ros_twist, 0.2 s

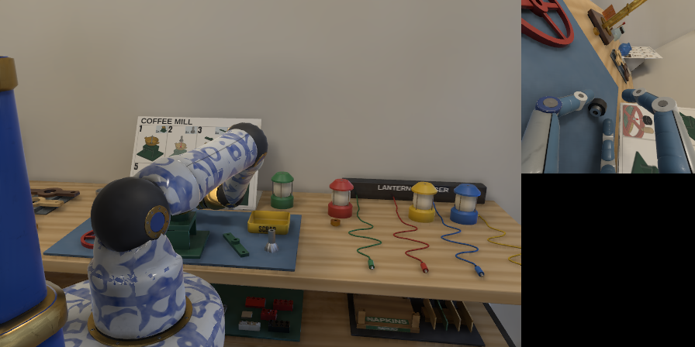R 529 414 46, -25 94 -22, 81 33 49, 51, tips 0 -31 146, 27 16 146, -33 19 147. Base. Camera -398 -445 503, 85 45 -28, 47 -88 0

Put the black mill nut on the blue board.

twist: {linear: {x: 0.003, y: -0.005, z: 0.029}, angular: {x: -0.79, y: -0.20, z: 0.04}}
gripper: {position: 0.050}
thumb: {thumb_x: 0.000, thumb_y: 0.000, thumb_z: 0.000}
index: {index_x: 0.000, index_y: 0.000, index_z: 0.000}
middle: {middle_x: 0.013, middle_y: -0.011, middle_z: 0.001}
cmd_vel: {linear: {x: 0.000, y: 0.000}, angular: {z: 0.00}}
